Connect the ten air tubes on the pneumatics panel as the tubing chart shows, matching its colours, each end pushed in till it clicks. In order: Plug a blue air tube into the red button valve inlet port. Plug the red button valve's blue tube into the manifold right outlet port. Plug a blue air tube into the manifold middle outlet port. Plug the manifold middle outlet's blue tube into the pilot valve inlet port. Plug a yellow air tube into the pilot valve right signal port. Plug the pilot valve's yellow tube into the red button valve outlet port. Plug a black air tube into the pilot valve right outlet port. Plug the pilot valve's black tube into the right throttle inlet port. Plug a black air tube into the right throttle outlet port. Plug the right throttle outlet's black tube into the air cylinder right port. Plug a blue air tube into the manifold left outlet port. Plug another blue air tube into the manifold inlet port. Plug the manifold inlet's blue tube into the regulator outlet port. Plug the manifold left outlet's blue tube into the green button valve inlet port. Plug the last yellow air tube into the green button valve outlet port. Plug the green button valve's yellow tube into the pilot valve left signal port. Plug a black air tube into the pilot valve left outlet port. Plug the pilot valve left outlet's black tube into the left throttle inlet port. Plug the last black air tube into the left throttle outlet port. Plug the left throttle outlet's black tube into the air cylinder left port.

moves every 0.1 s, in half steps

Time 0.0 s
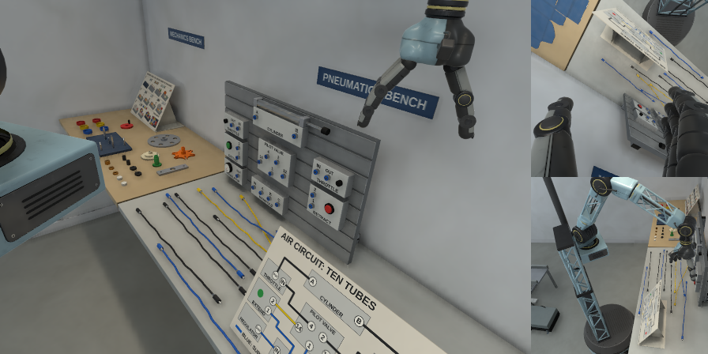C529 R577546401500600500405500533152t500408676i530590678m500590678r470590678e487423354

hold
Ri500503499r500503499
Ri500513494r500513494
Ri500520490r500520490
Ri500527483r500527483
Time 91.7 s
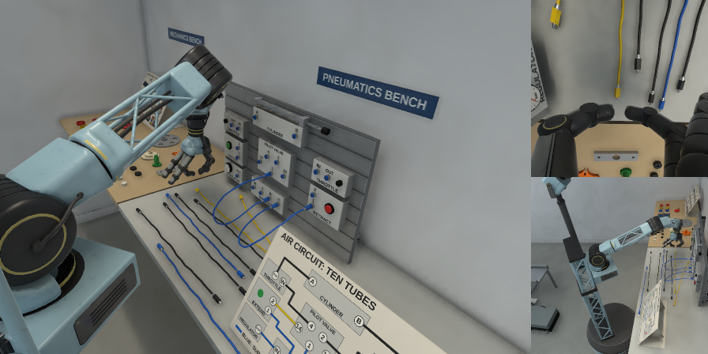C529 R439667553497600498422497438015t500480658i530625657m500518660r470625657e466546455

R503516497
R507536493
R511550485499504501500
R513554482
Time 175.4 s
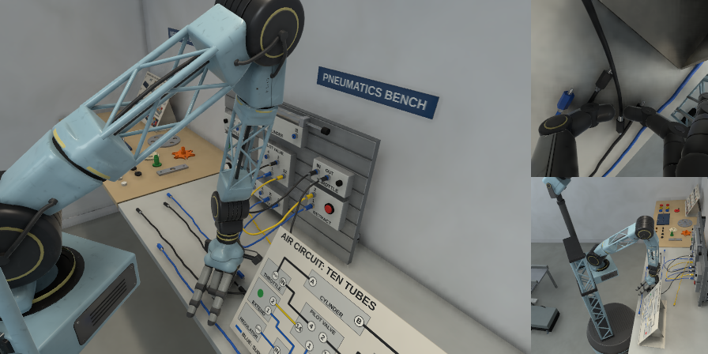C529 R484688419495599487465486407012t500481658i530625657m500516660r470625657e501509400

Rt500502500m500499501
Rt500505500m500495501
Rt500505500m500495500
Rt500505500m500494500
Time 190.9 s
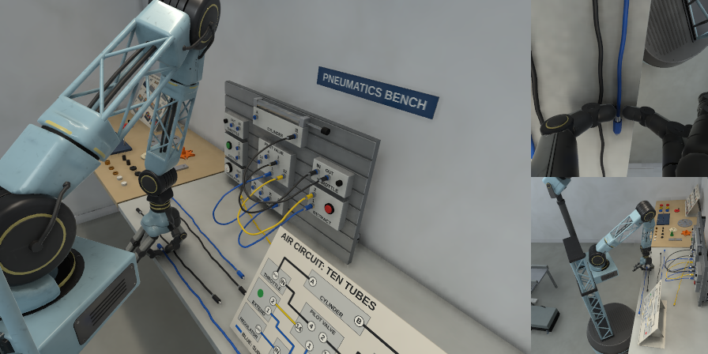C529 R430689457497600498422497437007t500484658i530624657m500514660r470621660e462510438

Rt500504500m500495500
Rt500504500m500495500
Rt500504500m500495500
Rt500505500m500494500
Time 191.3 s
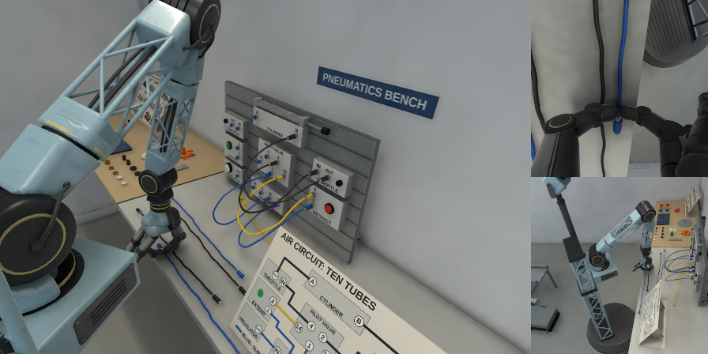C529 R430689457497600498422497437000t500487659i530624657m500510661r470621660e462510438

Rt500500499m500494499
Rt500504497i500499501m500493495
Rt500511493i500495505m500483488r500499500
Rt500517489i500493506m500475481r500496503
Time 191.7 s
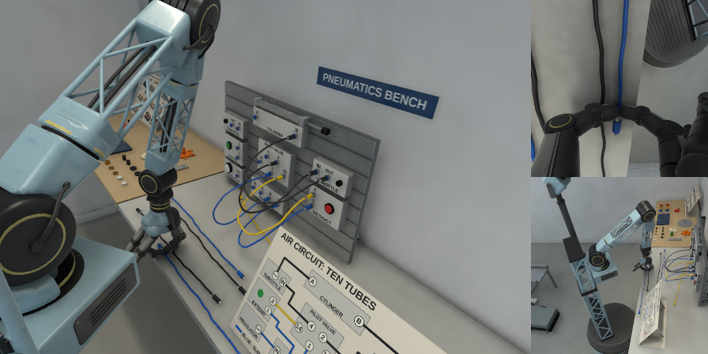C529 R430689457497600498422497437000t500487658i530623658m500509662r470620661e462510438

R501500499t500518489i500493506m500472479r500493505
R500492500i500492506r500495504
R500482500i500492506r500497502
R500472500i500492506r500499501
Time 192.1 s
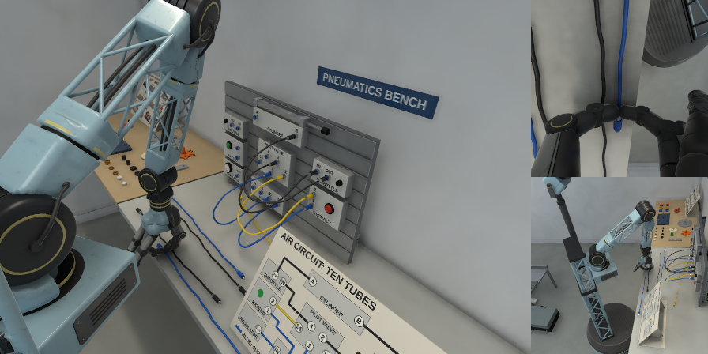C529 R430687457497600498422497437000t500488659i530614666m500508661r470610669e463509437

R500466500i500492505
R500478500i500493504r500497502
Ri500495503r500498501
R499500501i500494503
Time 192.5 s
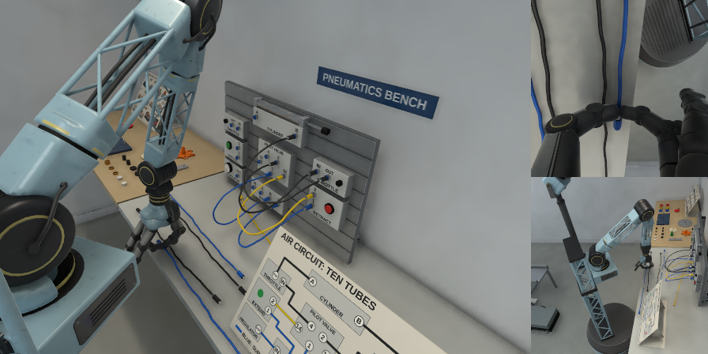C529 R430682456497600498422497437000t500488659i530605671m500508661r470608670e464505433

Ri500494503r500499501
Rr500496502
Ri500495502r500497502
hold
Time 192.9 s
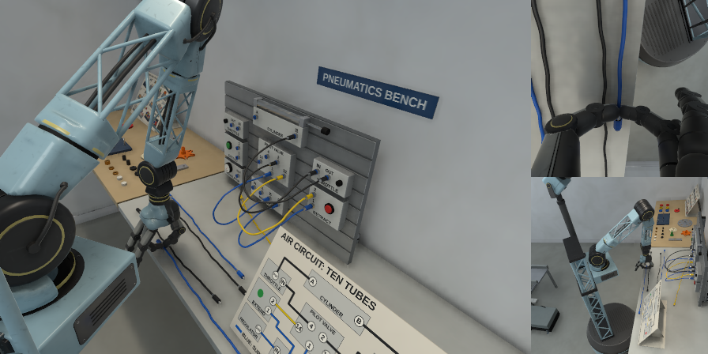C529 R430682457497600498422496437000t500488659i530599675m500508661r470604672e464505433

R500496500i500496502r500498501
R499476507r500499500
R498452517
R492432544r500498501
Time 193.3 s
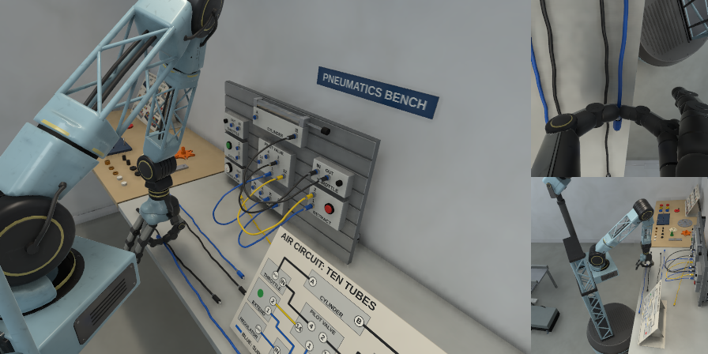C529 R430677458497600498422497437000t500488659i530595676m500508661r470603673e466502429

R485424576r500496502e535486462
R479426597e529498477
R477434606e515508498
R474440612500502500500r500498501e505514510
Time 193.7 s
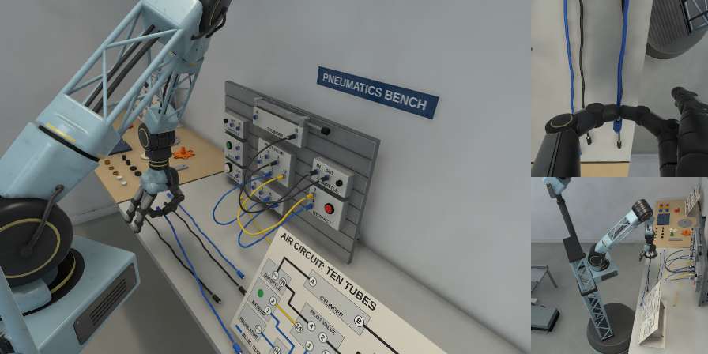C529 R426661477497600498422496437000t500488659i530595677m500508661r470599675e471500424

R476442613r500498501
R476442613
R476442613r500498500
R478442613501504499500
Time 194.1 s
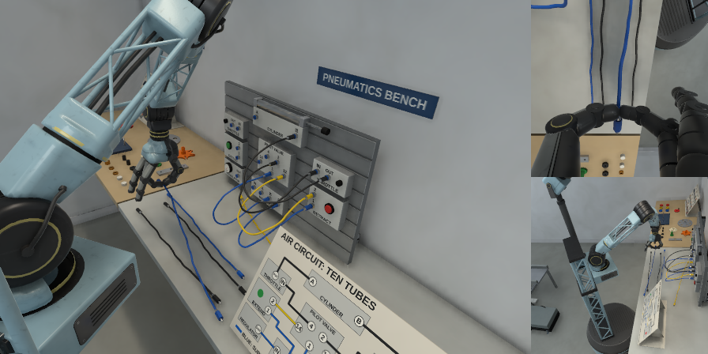C529 R420648502497600497422496438000t500488659i530595677m500508661r470597676e469504429

R487444610503510500500r500498501
R514450589508528497500
R545460560513546495500
R569478519517558494500e489460471
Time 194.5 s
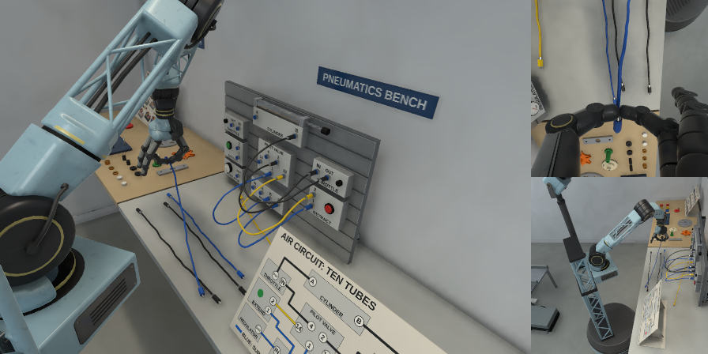C529 R423637521499600502411500455000t500488659i530595677m500508661r470595676e464504432

R583500486517562491500r500499500
R594518474515562489500
R597526480514562488500
R605538495511560485500
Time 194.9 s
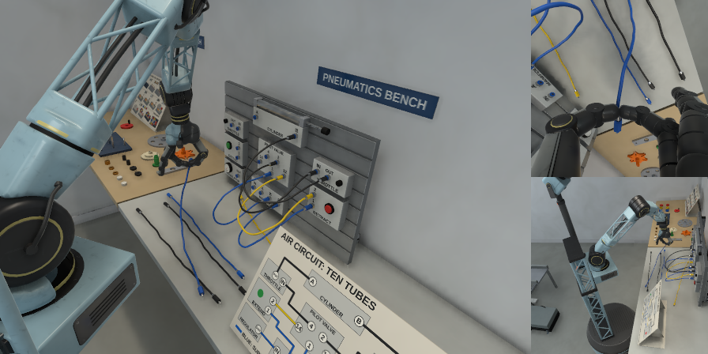C529 R443639518509599511400509501000t500488659i530595677m500508661r470594677e460496426

R608548509508556485500
R609558520506552484500e485534543
R606564523506550484500
R601570511504550484500
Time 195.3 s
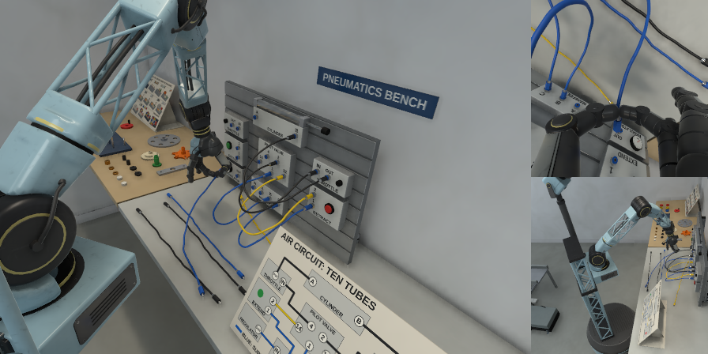C529 R467651521524597509411518541000t500488659i530595677m500508661r470594676e457502434

R595576494502552483500
R588582472501552482500
R577582460499546483500t500518488
R558562472499530489500
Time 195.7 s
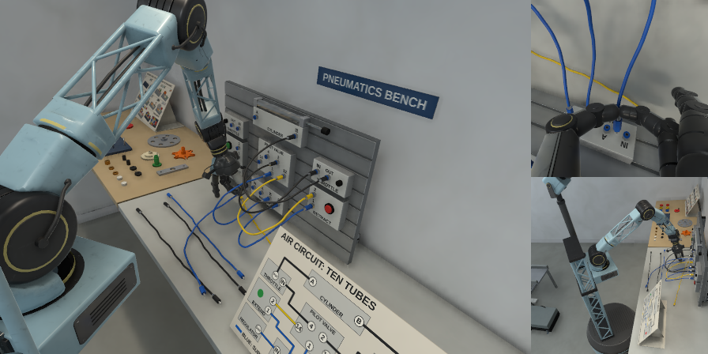C529 R484666518535594500432525569000t500488659i530595677m500508661r470594676e454514445

R538538494500514494500
R519518503m500472479
R506510503
R501502501
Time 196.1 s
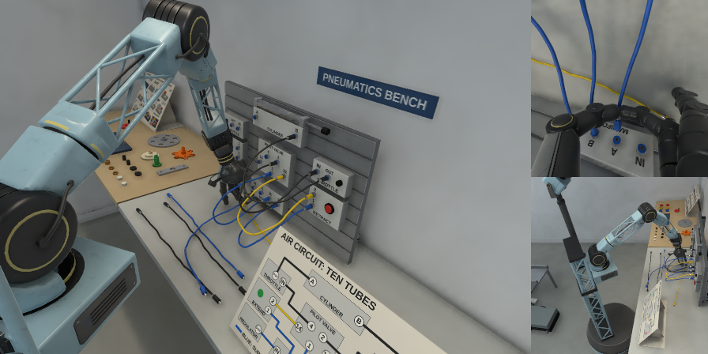C529 R491674516538593496441528576000t500488659i530595677m500508661r470594676e455519448

hold
hold
hold
hold
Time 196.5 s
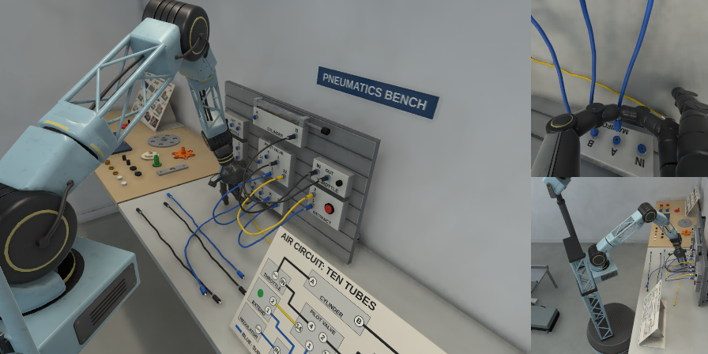C529 R492674516538592496440528575000t500488659i530595677m500508661r470594676e455519448

hold
hold
R501498501
R502496504
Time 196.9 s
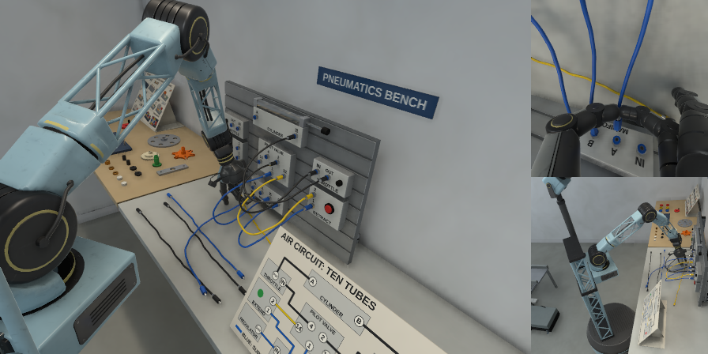C529 R492674516538592496440528575000t500488659i530595677m500508661r470594676e455519448

R505496507e508502497
R505496507e510504498
R506496505
R505496507
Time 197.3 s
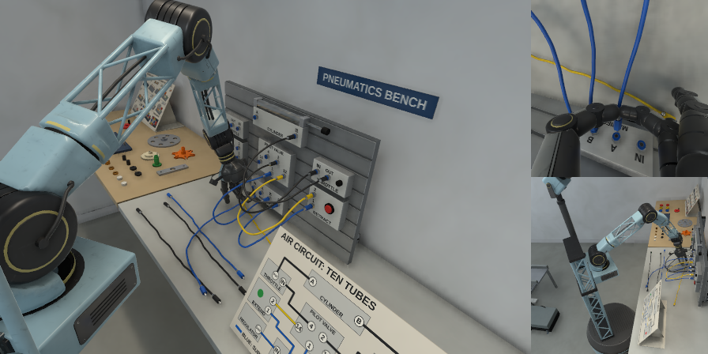C529 R493673517538592496440528575000t500488659i530595677m500508661r470594676e456520448

R505496507
R505496507
R506496505
R509500505
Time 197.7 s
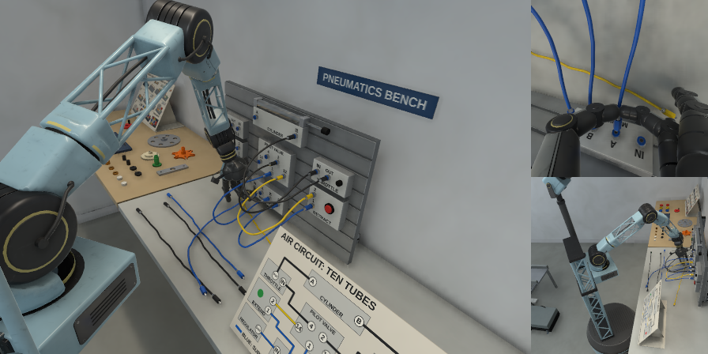C529 R493672519538593496440528575000t500488659i530595677m500508661r470594676e457520448

R509504505
R509504505
R509502505
R509502505
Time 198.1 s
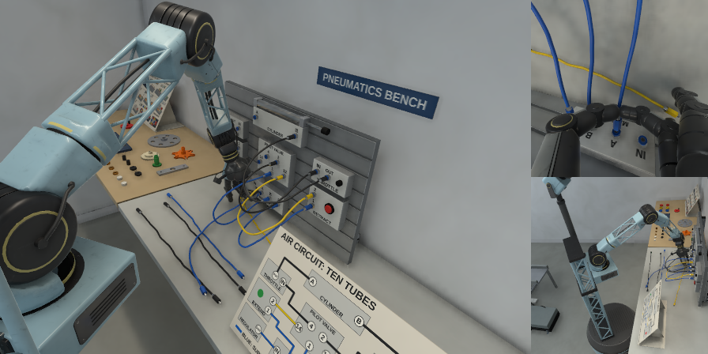C529 R495673520538593496440528575000t500488659i530595677m500508661r470594676e458522448

R509502505
R509502508
R499498499
hold
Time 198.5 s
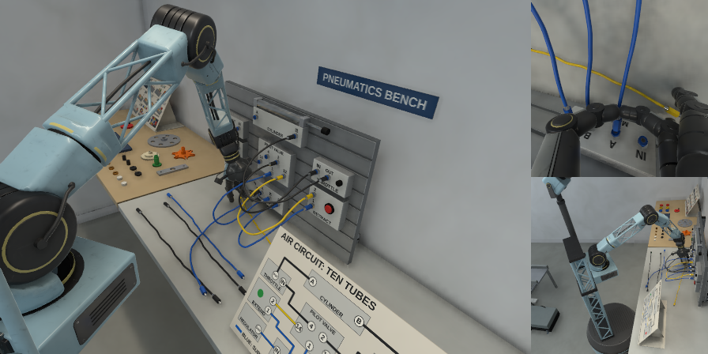C529 R496673521538593496440528575000t500488659i530595677m500508661r470594676e458523449

hold
hold
hold
hold
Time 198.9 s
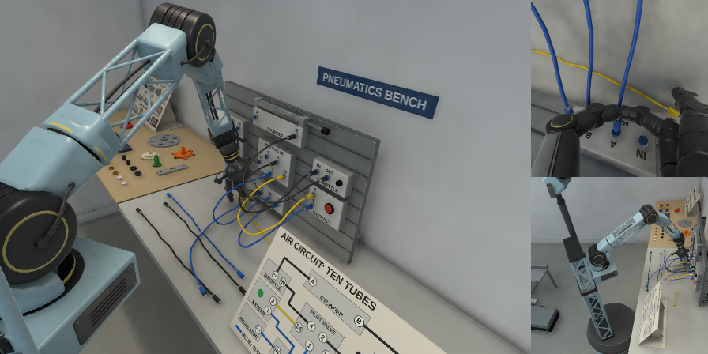C529 R496673520538592496440528575000t500488659i530595677m500508661r470594676e458522448

R504494501
R506492503
R512492505
R516492509
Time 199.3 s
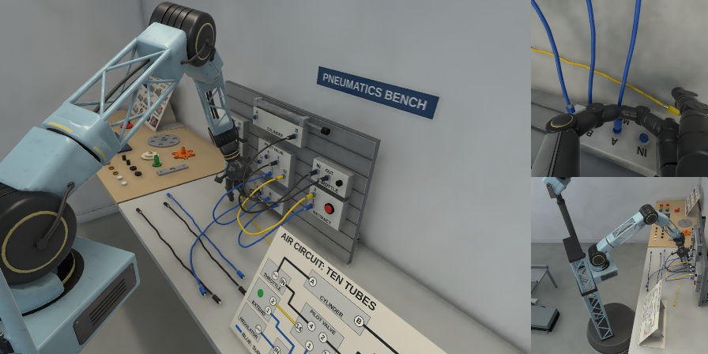C529 R497672521538592496440528575000t500488659i530595677m500508661r470594676e459522448

R515492511
R516492512
R516494512
R512498508
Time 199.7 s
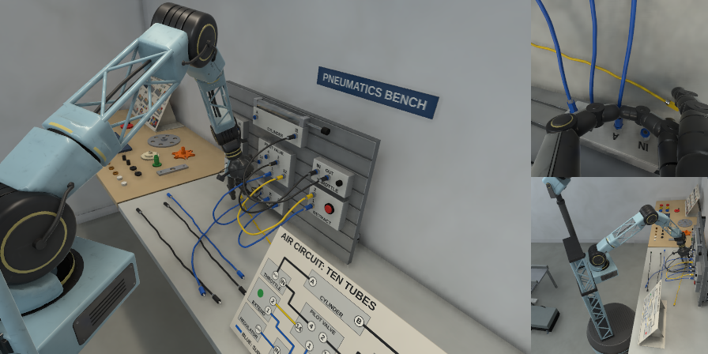C529 R498671522538593495440528575000t500488659i530595677m500508661r470594676e459522448

R515500508
hold
R516502509
hold
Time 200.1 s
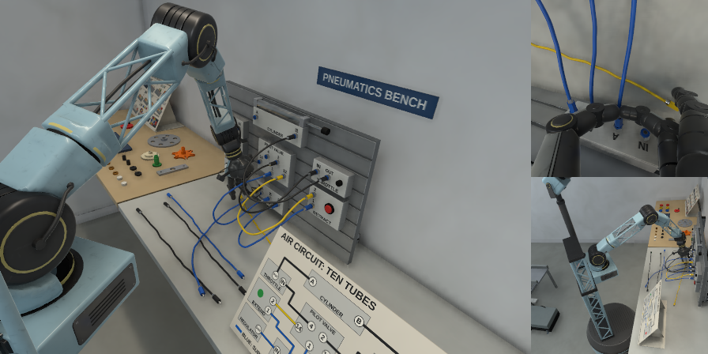C529 R498671522538593495440528575000t500488659i530595677m500508661r470594676e459522448

hold
R506500503t500517488r500501500
R500500497t500511491i500508496m500480485r500508496
R500502497t500501496i500520488m500496494r500517491
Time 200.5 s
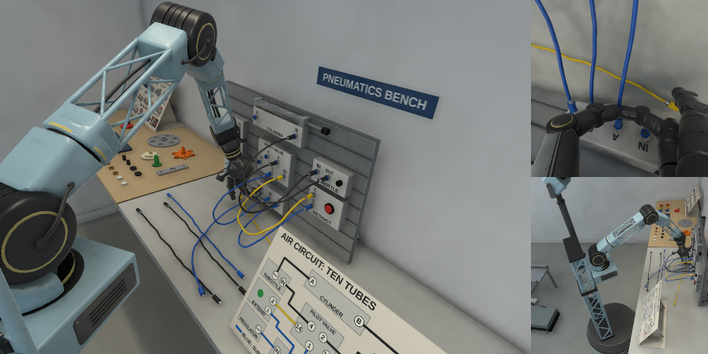C529 R498671521538592496440528575000t500488659i530596676m500508661r470597676e459522448

Rt500493499i500521487m500508498r500522486
R503500500t500492500i500516489m500509499r500520486
Rt500492501i500513490m500510501r500515489
Rt500496501i500509493m500505501
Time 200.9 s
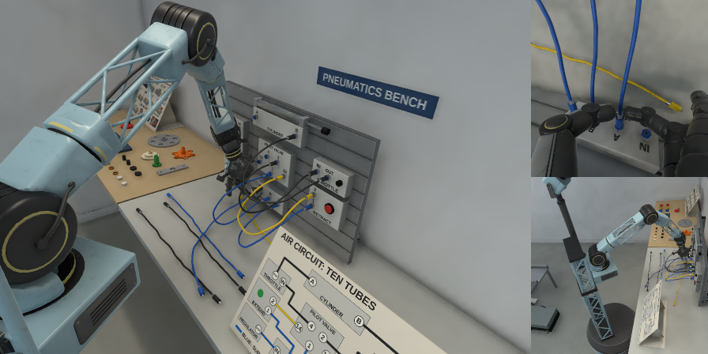C529 R498671521538592496440528575013t500481658i530619662m500517660r470621660e459522448

Rt500499500m500501500
hold
Rm500499500
R490490499
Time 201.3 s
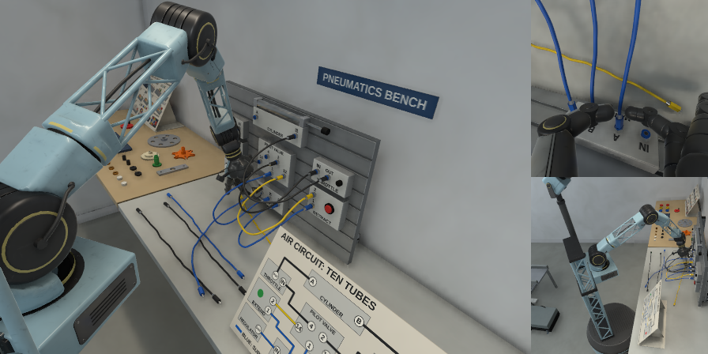C529 R498671521538592496440528575015t500480658i530625657m500518660r470624657e459522448

R473472500500496500500
R442466504500482503500
R410478510499460510500
R393500519499446513500
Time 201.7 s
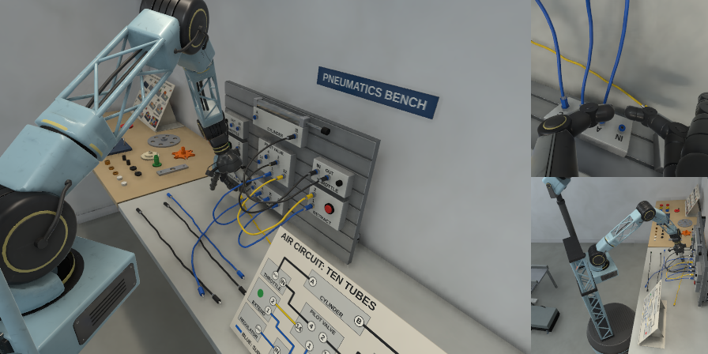C529 R483665523534594503425525561015t500480658i530625657m500518660r470625657e455515445

R395518523499440516500e510496492
R395524526496438516500e525512496
R395518526495438517500
R388506528492438517500
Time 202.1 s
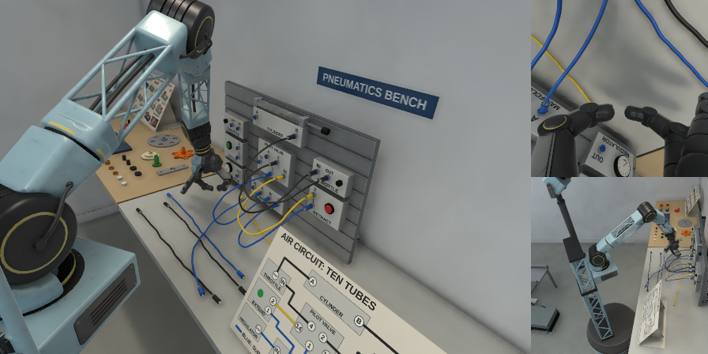C529 R459669529519597512403517520015t500480658i530625657m500518660r470625657e458516444

R384496530491438516500
R381492533489438515500
R381490535487438515500
R380494537484438515500e517566529
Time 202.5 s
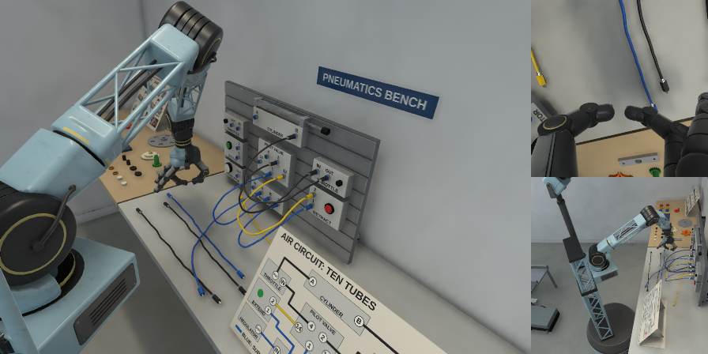C529 R433668536504600508404506472015t500480658i530625657m500518660r470625657e462523447

R380496540484438512500e499576540
R398498535485448508500
R432500522490466505500
R464500513494482503500
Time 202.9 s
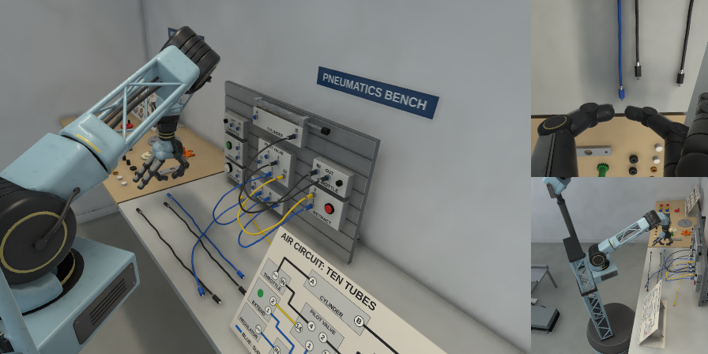C529 R414667542498600499419498441015t500480658i530625657m500518660r470625657e459536455

R487500505499492501500
R493500502
hold
hold
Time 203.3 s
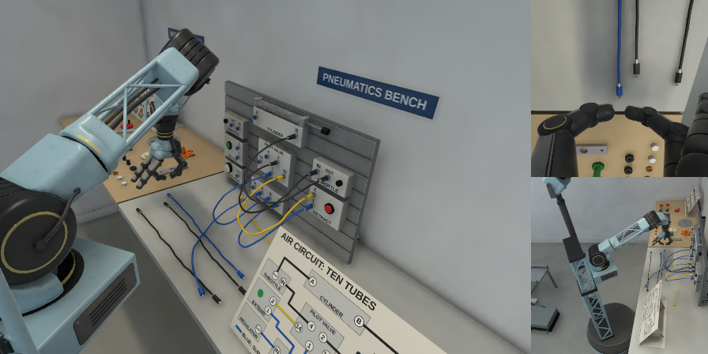C529 R412667542498600499420497440015t500480658i530625657m500518660r470625657e458538456

hold
R504518496499498501500
R507534490
R512550484500496500500
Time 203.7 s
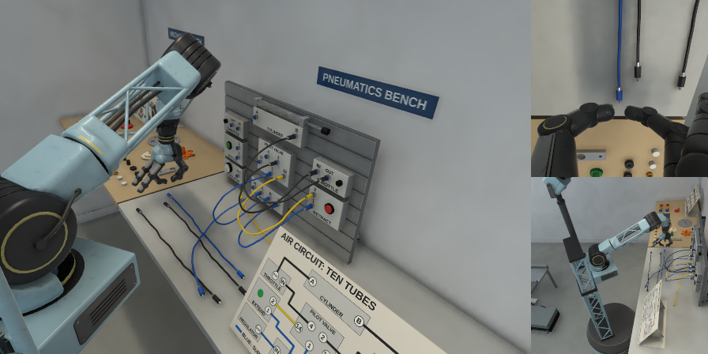C529 R413671541497600498421496439015t500480658i530625657m500518660r470625657e459540456

R513554480500494500500
R512554478500492500500
R512552481500494500500e516530504
R508546485500496500500e513530504
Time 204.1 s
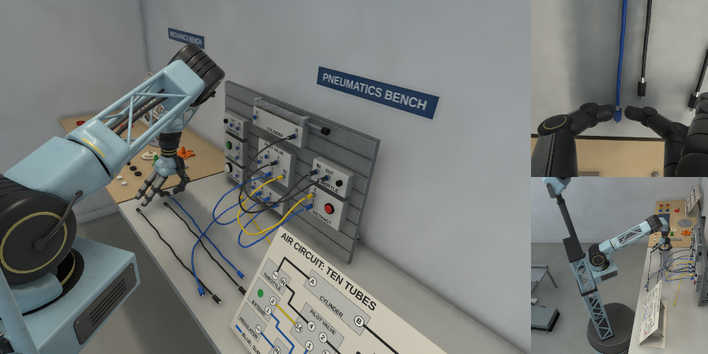C529 R416684537497600497424496435015t500480658i530625657m500518660r470625657e461545457

R507538493e504522504
R503526497500498500500
R501514499
R500504500
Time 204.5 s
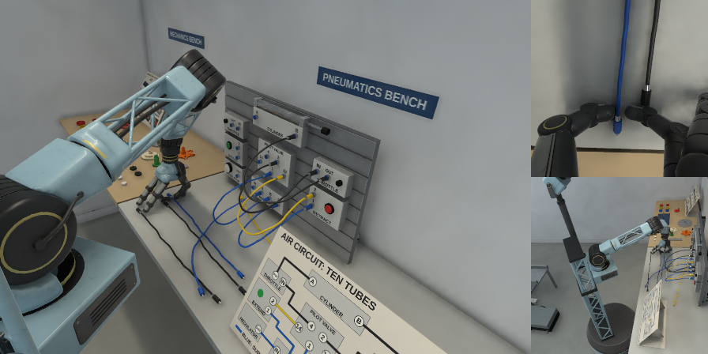C529 R417689536497600497425496434014t500480657i530625657m500518660r470625657e462549458

hold
hold
hold
R501500499t500499501
R503498497t500501501m500498500
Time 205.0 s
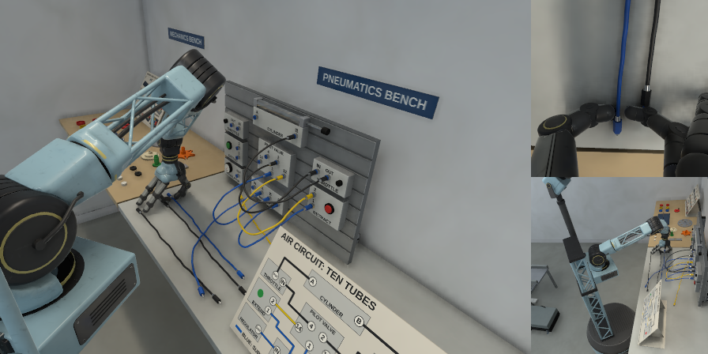C529 R417689536497600497425496434014t500480657i530625657m500518660r470625657e462549458

Rt500504501m500495500
hold
Rt500505500m500495500
Rt500504500m500495500
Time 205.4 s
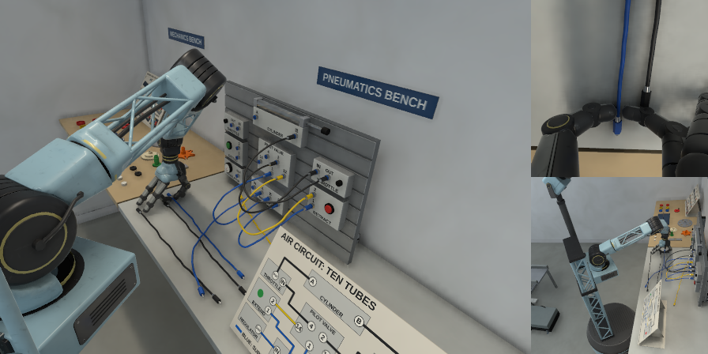C529 R417688536497600497425496434006t500484658i530625657m500513660r470625657e462549458

Rt500504500m500495500
Rt500504500m500495500
Rt500505499m500494499
Rt500501499m500498499
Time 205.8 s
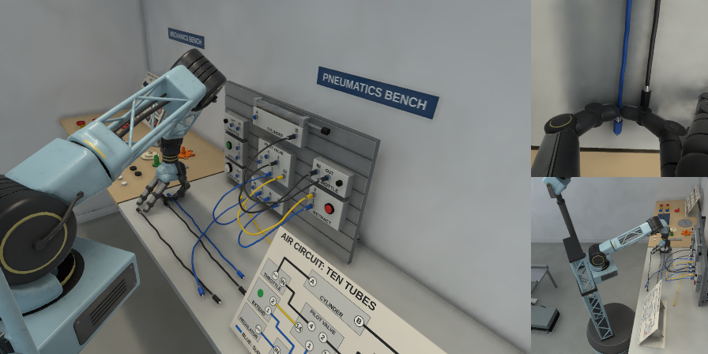C529 R417688536497600497425496434001t500486659i530625657m500510661r470625657e462549458

Rt500507495i500497502m500488493r500497503
Rt500513491i500494505m500479486r500493506
Rt500518488i500493506m500473480r500493506
R500498500i500492506m500475482r500492506
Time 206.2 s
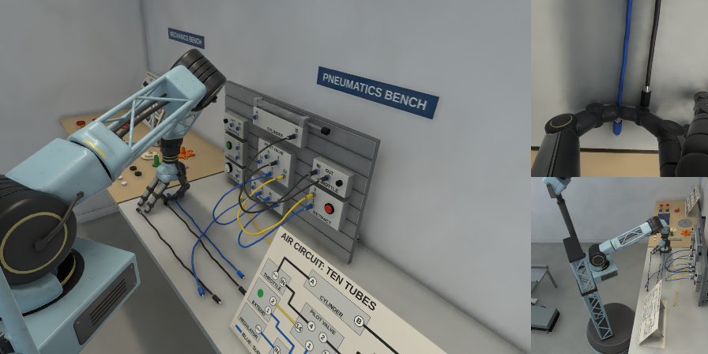C529 R417689536497600497425496434000t500488658i530619661m500507659r470619662e462549458

R500490500i500492506r500492506
R500480500i500492506r500492506
R500470500i500492505r500492505
R500468500i500492505r500492505
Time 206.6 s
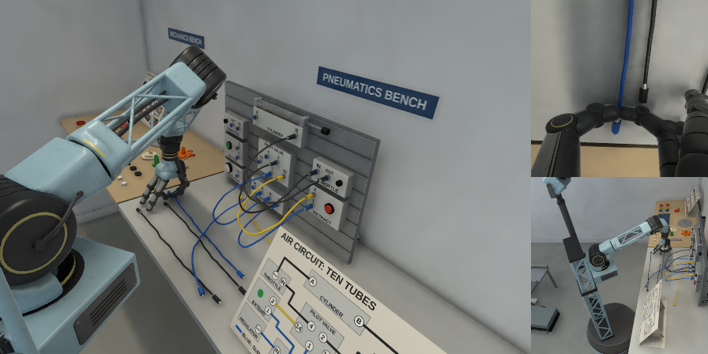C529 R417686536497600498425496434000t500489658i530611668m500507659r470611668e462546457

R500478500i500492505r500493504
Ri500492505r500493504
Rr500494503
Rr500495502
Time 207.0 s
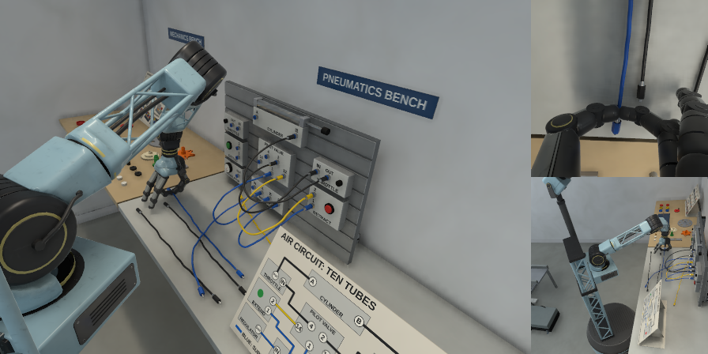C529 R417682536497600497425496434000t500489658i530601674m500507659r470602673e463544456

Ri500499500r500496502
R500494500r500496502
R499472501i500499500
R495442506500502500500i500497501
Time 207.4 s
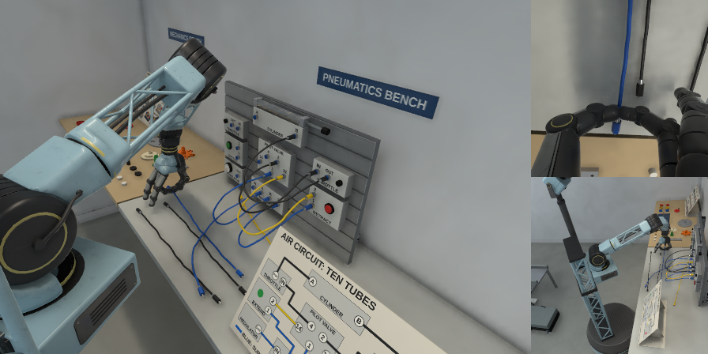C529 R417678536497600497425496434000t500489658i530598675m500507659r470596676e463543456

R484408518500504500500
R472384528500504500500i500497501r500499500e485448487
R465378536500506500500e477452490
R462380539501508499500e467456494
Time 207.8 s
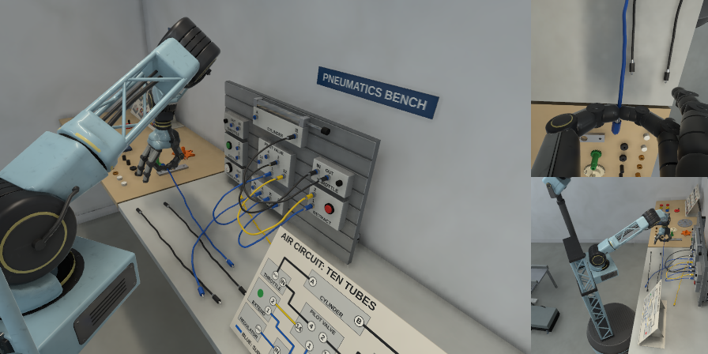C529 R411653542497600498422497437000t500489658i530595676m500507659r470594676e459532453

R458380543501508499500
R457380542501506499500
R457382542501506499500
R458380543501508499500
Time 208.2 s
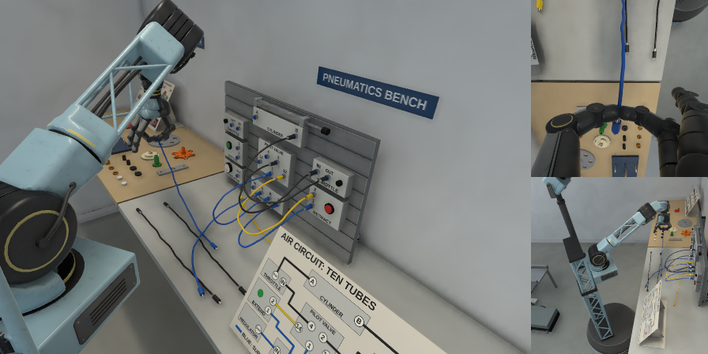C529 R402630550498600500419498441000t500489658i530594676m500507659r470595676e450523452

R459380542500508500500
R459380539501510499500e452484505
R462380530503516497500
R464376522506520497500
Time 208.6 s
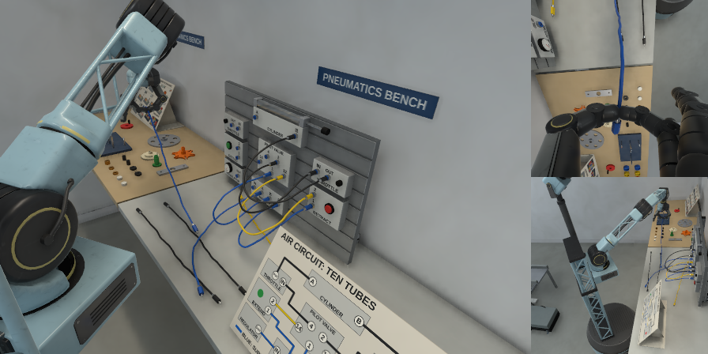C529 R393600559499600502414500450000t500489658i530594676m500507659r470595676e439518453

R466370510507528495500
R470370497505534494500
R477370487507542493500
R485376475508548491500e463442464
